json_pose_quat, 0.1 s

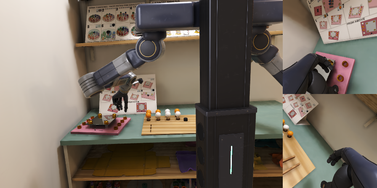R 417 -310 254, 14 3 -99, 96 26 14, 50, tips 15 14 124, 24 79 126, 6 79 125, -10 41 66, -22 39 60. L 506 350 105, 0 0 -100, -84 -55 0, 42, tips 15 -18 124, 24 -75 125, 6 -76 125, -10 -40 66, -21 -39 59. Base. Camera -800 316 460, 98 -6 -20, -8 -100 -6
{"right": {"position": [0.417, -0.310, 0.254], "rotation": [0.044, 0.607, 0.792, 0.056], "gripper": 0.050, "thumb": [0.015, 0.014, 0.124], "index": [0.024, 0.079, 0.126], "middle": [0.006, 0.079, 0.125], "ring": [-0.010, 0.041, 0.066], "little": [-0.022, 0.039, 0.060]}, "left": {"position": [0.506, 0.350, 0.105], "rotation": [0.001, 0.879, -0.476, 0.003], "gripper": 0.042, "thumb": [0.015, -0.018, 0.124], "index": [0.024, -0.075, 0.125], "middle": [0.006, -0.076, 0.125], "ring": [-0.010, -0.040, 0.066], "little": [-0.021, -0.039, 0.059]}, "base": [0.000, 0.000, 0.000]}

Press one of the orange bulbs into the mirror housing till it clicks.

{"right": {"rotation": [0.043, 0.607, 0.791, 0.057], "index": [0.024, 0.080, 0.126]}, "left": {"position": [0.514, 0.299, 0.105], "rotation": [0.001, 0.883, -0.469, 0.002], "index": [0.024, -0.074, 0.125], "middle": [0.007, -0.075, 0.125]}}
